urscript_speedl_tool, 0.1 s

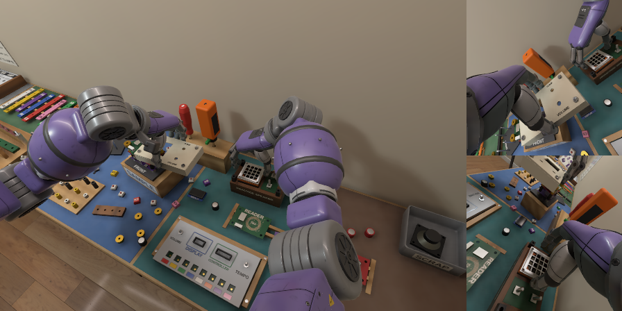R 8 544 453, 0 100 1, -90 0 44, 68, tips 15 5 124, 24 88 126, 6 88 126, -10 40 66. L -185 443 433, -12 99 8, -46 1 -89, 75, tips 14 -3 125, 21 -93 126, 3 -92 125, -13 -91 121. Base. Camera 630, -5 74 68, 100 7 0

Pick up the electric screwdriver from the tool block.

speedl(in_tool([-0.017, -0.098, -0.037, -0.08, -0.23, 0.41]), a=5) # right
rq_move(73) # right
set_thumb([0.000, 0.000, 0.000]) # right
set_index([0.000, 0.000, 0.000]) # right
set_middle([0.000, 0.000, 0.000]) # right
set_ring([0.000, 0.000, 0.000]) # right
speedl(in_tool([0.044, 0.027, 0.013, 0.00, 0.00, 0.00]), a=5) # left
rq_move(96) # left
set_thumb([0.000, 0.000, 0.000]) # left
set_index([0.000, 0.000, 0.000]) # left
set_middle([0.000, 0.000, 0.000]) # left
set_ring([0.000, 0.000, 0.000]) # left
set_base([0.000, 0.000, 0.00])
